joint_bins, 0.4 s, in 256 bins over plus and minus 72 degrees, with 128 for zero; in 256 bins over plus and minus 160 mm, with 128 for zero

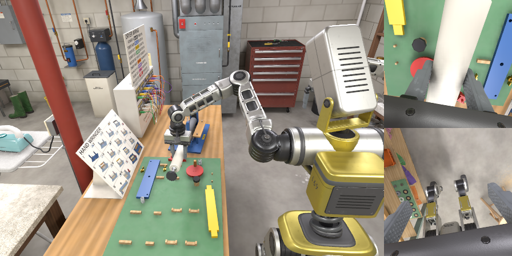R joints 123 27 -94 96 -60 97 -110, 395 -80 361, 0 0 -100, 0 -100 0, 110. L joints 116 8 100 111 70 69 61, 224 543 193, 0 0 -100, 10 100 0, 43. Torso joints 421. Base. Camera -619 390 833, 86 9 -50, 8 -100 -4

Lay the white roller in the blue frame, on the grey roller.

128 128 128 128 128 128 128 255 127 120 127 105 121 141 155 75 128 128 128 128
